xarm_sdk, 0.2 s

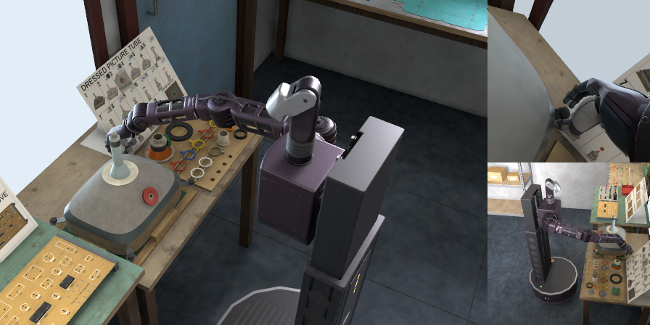R 707 -53 772, 2 -2 -100, 97 26 2, 30, tips 13 18 104, 20 60 105, 5 60 105, -9 35 50, -18 33 47. Base. Camera -325 915 2067, 36 -62 -70, -85 -53 3
arm.set_servo_cartesian([707.1, -52.9, 771.9, 179.0, 1.4, 105.1])
arm.set_gripper_position(315)
arm.move_thumb(13.0, 17.8, 104.4)
arm.move_index(20.3, 60.3, 105.3)
arm.move_middle(4.6, 60.2, 104.8)
arm.move_ring(-8.5, 34.7, 50.1)
arm.move_little(-18.4, 33.0, 46.8)
base.move(0.0, 0.0, 0.0)

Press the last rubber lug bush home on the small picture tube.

arm.set_servo_cartesian([707.2, -53.0, 772.1, 179.0, 1.4, 105.1])
arm.set_gripper_position(304)
arm.move_thumb(13.0, 18.8, 104.4)
arm.move_index(20.3, 60.5, 105.3)
arm.move_middle(5.5, 59.8, 104.8)
arm.move_ring(-8.6, 33.8, 53.1)
arm.move_little(-17.4, 32.9, 50.2)
base.move(0.0, 0.2, 0.0)
